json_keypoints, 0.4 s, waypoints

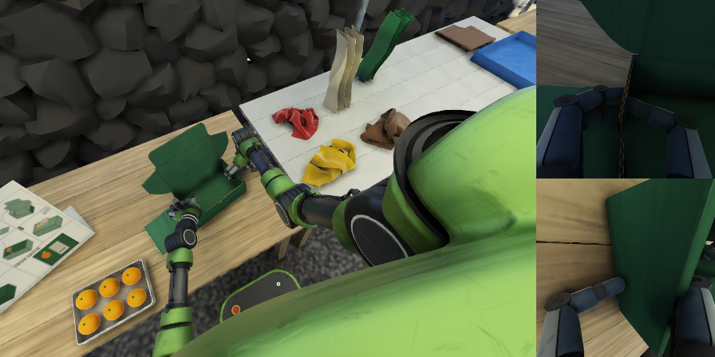R 593 -130 815, -10 60 -80, -23 76 60, 8, tips 0 -10 124, 12 16 130, -12 14 132. L 572 113 842, 81 24 -53, 27 -96 -2, 0, tips 0 6 127, 12 -7 131, -12 -9 130. Base. Head -29 60. Camera 84 -31 1670, 44 -24 -87, -48 -88 0
{"right": {"points": [604.9, -201.9, 910.7, 596.7, -140.6, 806.9, 590.2, -119.3, 823.7], "thumb": [0.0, -9.6, 123.9], "index": [11.5, 16.4, 130.0], "middle": [-11.5, 14.5, 131.8]}, "left": {"points": [474.9, 83.6, 906.2, 574.8, 103.3, 841.9, 569.3, 122.6, 842.4], "thumb": [0.0, 5.5, 127.5], "index": [11.5, -7.4, 131.1], "middle": [-11.5, -8.5, 129.8]}, "base": [0.0, 0.0, 0.000], "head": [-0.500, 1.052]}

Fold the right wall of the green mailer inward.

{"right": {"points": [602.6, -199.7, 910.4, 593.3, -139.6, 805.7, 586.3, -115.8, 824.7], "thumb": [0.0, -11.8, 124.0], "index": [11.5, 19.1, 130.0], "middle": [-11.5, 17.2, 131.9]}, "left": {"points": [475.3, 82.1, 900.5, 576.1, 102.2, 837.7, 570.6, 121.4, 838.3], "thumb": [0.0, -10.0, 116.5], "index": [11.5, 6.1, 122.3], "middle": [-11.5, 9.4, 115.9]}}
